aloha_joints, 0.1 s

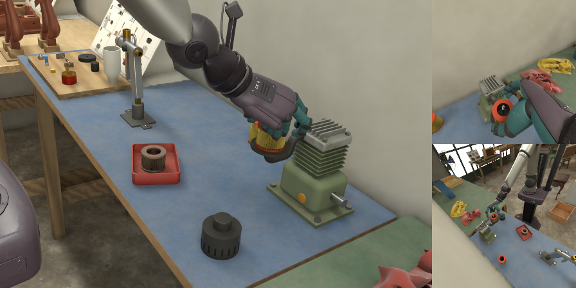R joints -6 15 -20 121 18 -4 40, 560 -94 176, 50 31 -81, 53 -85 0, 66, tips 15 6 124, 23 87 125, 7 87 126, -10 40 65, -21 40 59. Torso joints 646. Camera 11 -554 507, 59 65 -48, 77 -63 8
[-0.106, 0.257, -0.354, 2.111, 0.322, -0.077, 0.697, 0.69, 0.015, 0.006, 0.124, 0.023, 0.087, 0.125, 0.007, 0.087, 0.126, -0.010, 0.040, 0.065, -0.021, 0.040, 0.059, 0.646]

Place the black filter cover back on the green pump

[0.353, 0.185, 0.084, 2.042, 0.223, 0.093, 0.544, 0.69, 0.015, 0.006, 0.124, 0.023, 0.087, 0.125, 0.007, 0.087, 0.126, -0.010, 0.040, 0.065, -0.021, 0.039, 0.060, 0.646]
